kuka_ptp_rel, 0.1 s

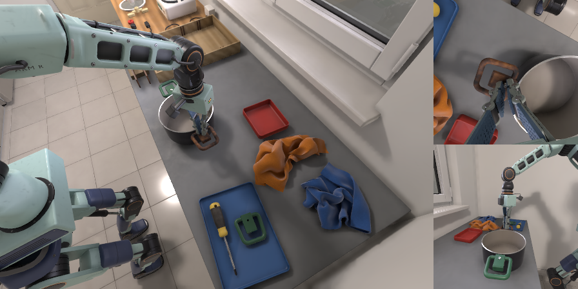R joints 25 38 33 94 -24 55 -21, 558 -10 115, 0 0 -100, -61 79 0, 7. Torso joints 329. Base. Camera 436 -413 680, 20 49 -85, 87 -49 -7

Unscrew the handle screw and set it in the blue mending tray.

PTP_REL {A1 1.40, A2 0.69, A3 2.08, A4 -0.06, A5 -1.65, A6 0.53, A7 -8.91}
GRIP(0.0)
